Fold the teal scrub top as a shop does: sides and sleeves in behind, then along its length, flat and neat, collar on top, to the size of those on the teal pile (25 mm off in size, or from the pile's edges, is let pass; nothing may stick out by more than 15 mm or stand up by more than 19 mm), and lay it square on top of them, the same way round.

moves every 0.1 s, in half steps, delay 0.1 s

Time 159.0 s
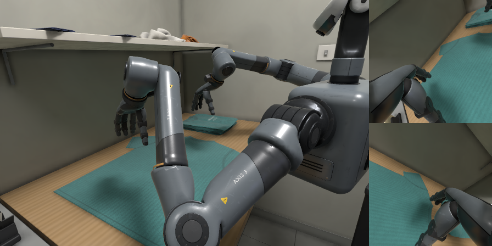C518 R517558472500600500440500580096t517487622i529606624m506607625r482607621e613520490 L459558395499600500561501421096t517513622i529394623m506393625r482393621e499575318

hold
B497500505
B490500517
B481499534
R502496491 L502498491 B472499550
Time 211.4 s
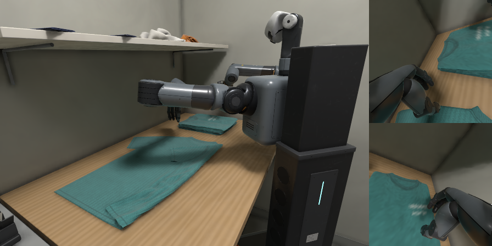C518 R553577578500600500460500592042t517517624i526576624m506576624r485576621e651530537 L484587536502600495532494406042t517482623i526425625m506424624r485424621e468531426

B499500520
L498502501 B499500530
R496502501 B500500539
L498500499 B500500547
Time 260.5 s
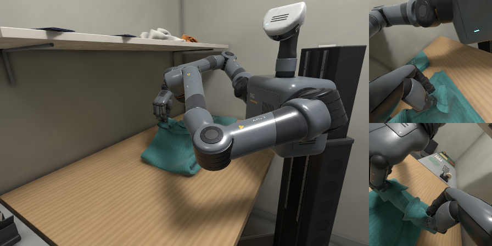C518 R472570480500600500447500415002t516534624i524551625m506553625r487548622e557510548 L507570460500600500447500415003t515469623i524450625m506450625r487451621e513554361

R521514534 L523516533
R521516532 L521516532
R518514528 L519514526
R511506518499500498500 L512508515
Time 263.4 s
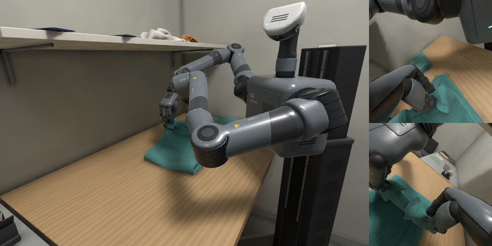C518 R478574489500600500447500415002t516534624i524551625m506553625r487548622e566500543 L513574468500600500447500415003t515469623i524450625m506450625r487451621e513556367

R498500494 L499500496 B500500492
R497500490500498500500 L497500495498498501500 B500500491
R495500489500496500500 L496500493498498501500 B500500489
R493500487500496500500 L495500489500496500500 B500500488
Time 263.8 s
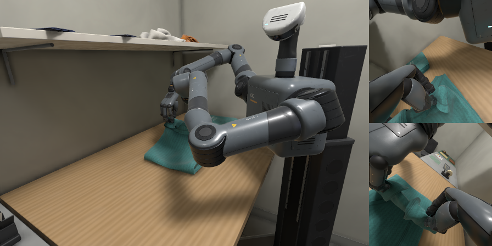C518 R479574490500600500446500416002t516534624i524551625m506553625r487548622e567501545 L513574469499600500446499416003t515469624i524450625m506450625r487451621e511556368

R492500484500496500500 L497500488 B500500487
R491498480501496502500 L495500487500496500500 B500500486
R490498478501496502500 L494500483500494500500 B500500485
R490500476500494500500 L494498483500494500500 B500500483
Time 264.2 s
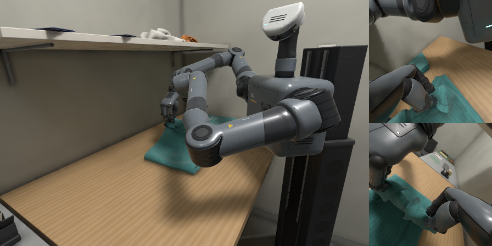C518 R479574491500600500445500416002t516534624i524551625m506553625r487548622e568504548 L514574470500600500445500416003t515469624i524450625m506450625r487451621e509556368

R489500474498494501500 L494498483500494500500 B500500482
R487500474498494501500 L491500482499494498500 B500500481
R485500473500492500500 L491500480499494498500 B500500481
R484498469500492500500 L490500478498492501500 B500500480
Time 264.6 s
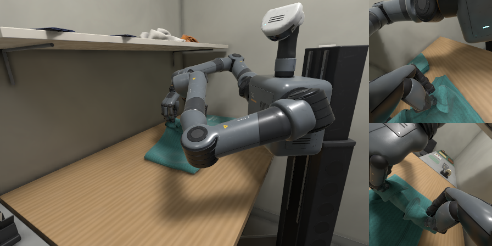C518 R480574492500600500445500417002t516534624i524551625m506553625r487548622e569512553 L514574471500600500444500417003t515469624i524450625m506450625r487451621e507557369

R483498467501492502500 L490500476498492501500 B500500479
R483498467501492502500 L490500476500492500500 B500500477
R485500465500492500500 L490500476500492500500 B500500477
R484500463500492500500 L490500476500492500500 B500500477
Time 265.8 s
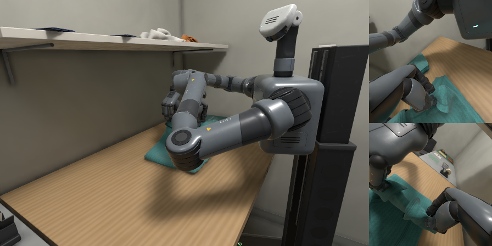C518 R480574493500600500444500417002t516534624i524551625m506553625r487548622e567543559 L514574471500600500444500417003t515469624i524450625m506450625r487451621e497560370

R481500459499490502500 L489500472500490500500 B500500476
R481500459501490502500 L488500470498490501500 B500500476
R481498459500492500500 L486500471498490501500 B500500477
R479498460500492500500 L487500472500490500500 B500500477
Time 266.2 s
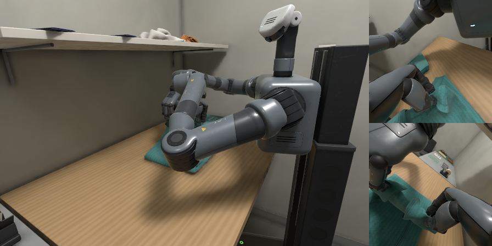C518 R480574493500600500444500417002t516534624i524551625m506553625r487548622e567547558 L514574471500600500444500417003t515469624i524450625m506450625r487451621e494560371

R480500462501490502500 L487500474500492500500 B500500478
R482500463500490500500 L489498474500492500500 B500500478
R484500463500492500500 L489500474499492498500 B500500479
R483500465500492500500 L489500474500492500500 B500500480
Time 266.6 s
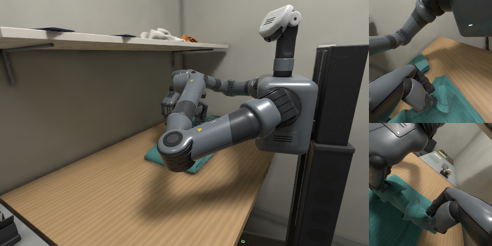C518 R480574493500600500444500417002t516534624i524551625m506553625r487548622e566549557 L514574471500600500444500417003t515469624i524450625m506450625r487451621e491561371

R483500465500492500500 L490500476498492501500 B500500481
R485498467500492500500 L490500476498492501500 B500500482
R486498469501492502500 L490500478500492500500 B500500483
R486498471501492502500 L491500480500492500500 B500500485
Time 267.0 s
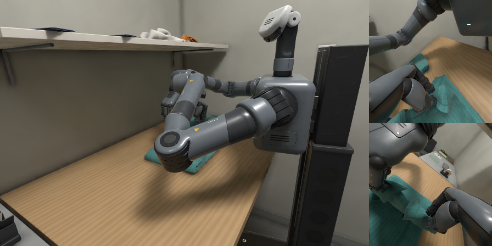C518 R480574492500600500444500417002t516534624i524551625m506553625r487548622e566550555 L514574471500600500444500417003t515469624i524450625m506450625r487451621e489561371

R486500471500494500500 L493498479500492500500 B500500486
R487500472498494501500 L493500481500494500500e506492474 B500500487
R488500476500494500500 L492500484500496500500 B500500488
R491500480500494500500 L492500486500496500500 B500500490
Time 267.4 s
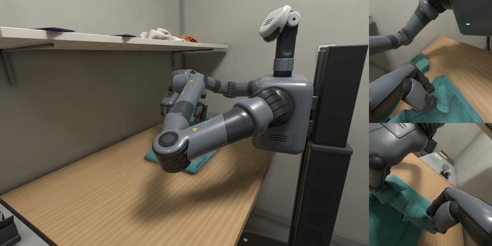C518 R479574491500600500445500416002t516534624i524551625m506553625r487548622e566551553 L514574470500600500445500416003t515469624i524450625m506450625r487451621e488560369

R491500482 L495500487500494500500 B500500491
R492500484500496500500 L495500487 B500500493
R494498485500496500500 L497498488500496500500 B500500494
R495498487500496500500 L497498490 B500500496
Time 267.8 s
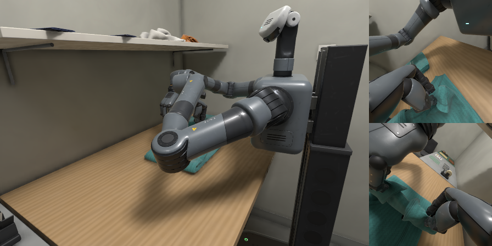C518 R478574490500600500446500416002t516534624i524551625m506553625r487548622e565551552 L513574469500600500446500416003t515469624i524450625m506450625r487451621e488560368

R495500489 L498500492 B500500497
R496500491 L497500495498498501500
R498500494500498500500 L497500497
R499500496 L499500496
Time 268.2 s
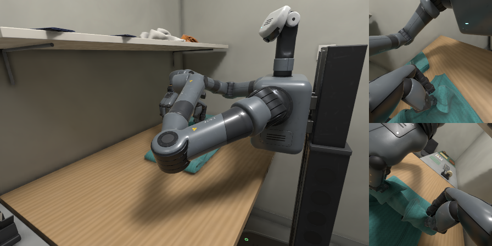C518 R478574489500600500447500415002t516534624i524551625m506553625r487548622e564551551 L513574468500600500447500415003t515469624i524450625m506450625r487451621e488559367

R499500496
hold
hold
hold
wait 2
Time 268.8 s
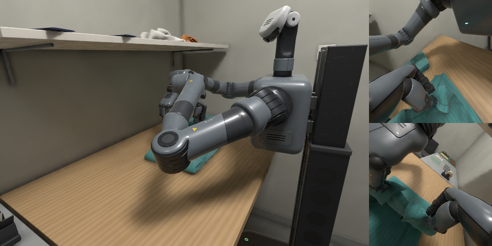C518 R478574488500600500447500415002t516534624i524551625m506553625r487548622e563551551 L513574468500600500447499415003t515469624i524450625m506450625r487451621e488559367

R504506507 L505506505
R510514514 L509514512
R513518519 L513520517
R514522521 L514522521502500499500
R514524523 L516524521
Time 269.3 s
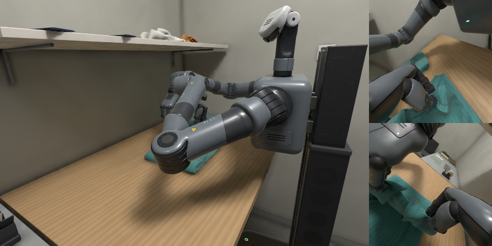C518 R479577491500600500447500415002t516534624i524551625m506553625r487548622e566552552 L514577470500600500447499415003t515469624i524450625m506450625r487451621e488561369

R514526523 L516528523
R517530525 L516530523
R517532525 L516532523
R517532525 L516532523
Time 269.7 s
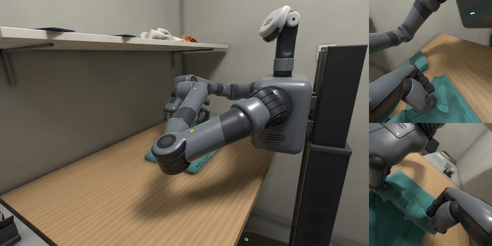C518 R482583496500600500447500415002t516534624i524551625m506553625r487548622e572555554 L518583475500600500447500415003t515469624i524450625m506450625r487451621e487564373

R514534523 L514534523
R514536523 L513534519
R514536521 L513536519
R513534519 L513534517
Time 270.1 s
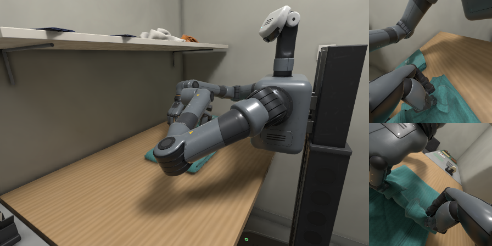C518 R486590501500600500447500415002t516534624i524551625m506553625r487548622e577558556 L521590480500600500447500415003t515469624i524450625m506450625r487451621e488568377

R511532518 L512534515
R510530516 L510532514
R510530514 L507530513500500500500
R507526513 L507526511
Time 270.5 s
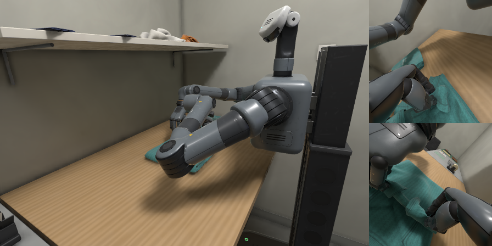C518 R488598505500600500447500415002t516534624i524551625m506553625r487548622e582560557 L523598484500600500447500415003t515469624i524450625m506450625r487451621e489571379

R507522511 L506522509
R503512505
hold
Rr500499499 L500500500
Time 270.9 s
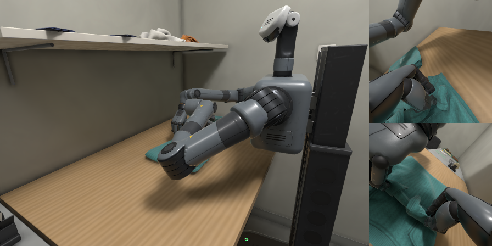C518 R490602507500600500447500415002t516534624i524551625m506553625r487548622e584561557 L524602485500600500447500415003t515469624i524450625m506450625r487451621e490573381

hold
L500500500
R497488495 L497488495
R493474489 L493474489
R492466486 L490468484
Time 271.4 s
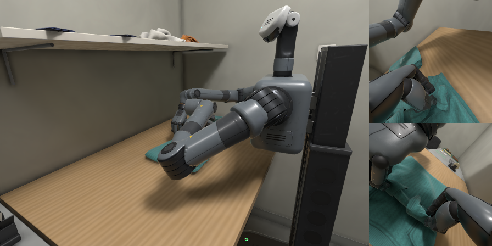C518 R489601507500600500447500415002t516534624i524551625m506553625r487548621e583561557 L524601485500600500447500415003t515469624i524450625m506450625r487451621e490573381

R492466484 L489466482
R489466482 L489466482
R487464481 L487464481
R486466479e479484497 L484466479
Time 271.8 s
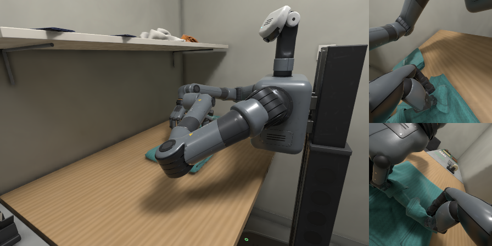C518 R487594503500600500447500415002t516534624i524551625m506553625r487548621e580559556 L522594482500600500447500415003t515469624i524450625m506450625r487451621e489569378

R485468475 L486466477
R485468473 L485468475
R482470472 L483470473
R479470466 L480470470
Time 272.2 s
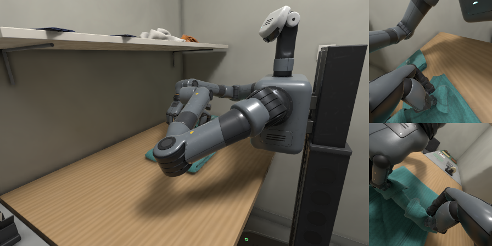C518 R484587498500600500447500415002t516534624i524551625m506553625r487548621e574556555 L519587477500600500447500415003t515469624i524450625m506450625r487451621e488566373

R475470461 L478470464
R474470455 L475470459
R472472456 L475472459
R475474459 L478476462
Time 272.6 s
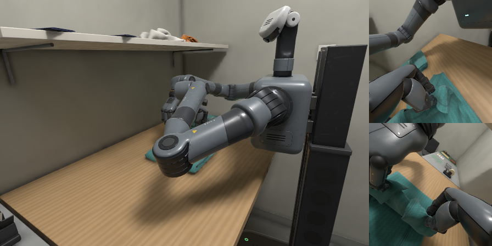C518 R479580490501600500447500415002t516534624i524551625m506553625r487548621e566554551 L514580469500600500447500415003t515469624i524450625m506450625r487451621e489562366

R479480466 L482480470
R488488478 L489488482
R496498493 L495498495
R504512507 L504512507
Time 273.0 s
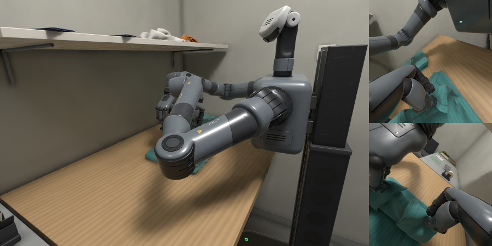C518 R474576483501600500447500415002t516534624i524551625m506553625r487548621e559552547 L510576462500600501447500415003t515469624i524450625m506450625r487451621e491559360

R511524518 L511524518
R515534525 L517534525
R518540530 L518540528
R520540528 L520540528
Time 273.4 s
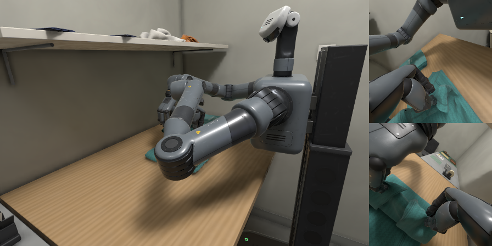C518 R476581486500600500447500415002t516534624i524551625m506553625r487548621e562555549 L511581466500600500447500415003t515469624i524450625m506450625r487451621e490561362

R517538527 L517538527
R514534523 L517534525
R514532523 L514532523
R514530521e523504510 L514530521
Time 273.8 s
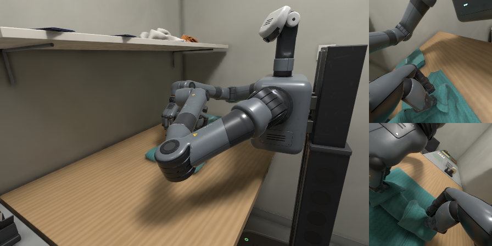C518 R480589492500600500447500415002t516534624i524551625m506553625r487548621e569558552 L515589471500600500447500415003t515469624i524450625m506450625r487451621e490566367

R513528519 L514528521
R513526519 L513526519
R513526519 L513526517
R511524518 L513526517
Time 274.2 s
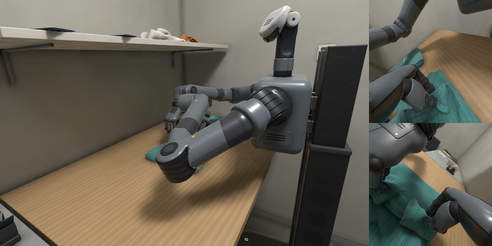C518 R483595496500600500447500415002t516534624i524551625m506553625r487548621e574560554 L518596476500600500447500415003t515469624i524450625m506450625r487451621e490569371

R510524516 L513524517
R510522516 L513522517
R510522516 L510520516
R507514511 L506514509
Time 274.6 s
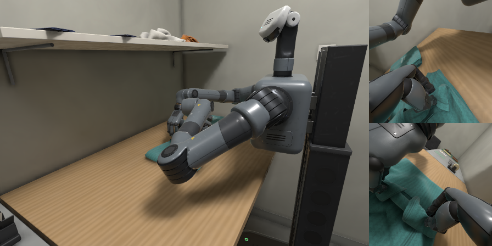C518 R485601500500600500447500415002t516534624i524551625m506553625r487548621e577561555 L521601480500600500447500415003t515469624i524450625m506450625r487451621e491572375

hold
hold
L500500500
hold
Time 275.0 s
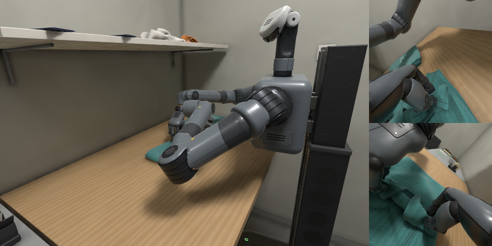C518 R486603501500600500447500415002t516534624i524551625m506553625r487548621e579562555 L522603481500600500447500415003t515469624i524450625m506450625r487451621e491573376

hold
R494490493497500503500 L494490491
R490478484495500503500 L489478480502500499500
R485468475493500504500 L485470473503500497500
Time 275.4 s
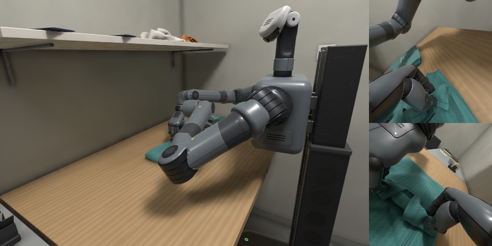C518 R485602501499600499447499415002t516534624i524551625m506553625r487548621e579562555 L521602481500600500447500415003t515469624i524450625m506450625r487451621e491573375

R482464472491500504500 L482466470505500497500
R482462470491500506500 L479460466505500497500
R479456466489500507500 L476456463505500497500
R475452461487500507500 L473452460507500494500
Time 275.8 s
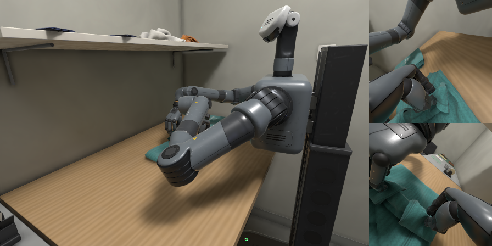C518 R482594495496600493447492415002t516534624i524551625m506554626r487548621e575562554 L517594474502600504447504415003t515469624i524450625m506450625r487451621e491569367

R475450459487500507500 L472450458507500494500
R474448455486500510500 L471448454507500494500
R472446456484500510500 L468446450507500494500
R471446454486500510500 L466444449509500494500
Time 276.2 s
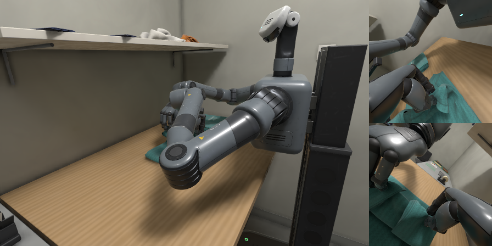C518 R476583485490598484448481417002t516534624i524551625m506554626r487548621e570562551 L511584465506599510447511416003t515469623i524450625m506450625r487451621e494564356

R471444452486500510500e469492485 L466444449509500494500
R470446450484500510500e469492483 L466446447509500494500
R469446452484500510500 L466446447511500493500
R469448452484500510500 L466446447510500491500
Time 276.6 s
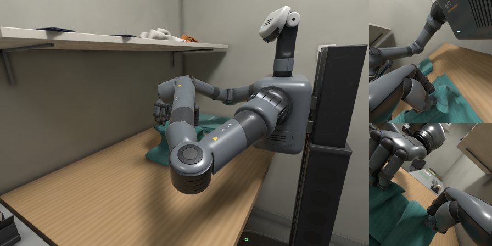C518 R469572475483595473450468419002t516534624i524552625m506554626r487548621e563560548 L504572454510598517448519417003t515469623i524450625m506450625r487451621e500559346

R472452456486500508500 L468452450510500491500
R484472471491500506500 L480470470
R496490491 L493490489
R501500504498502501500 Lm500515492
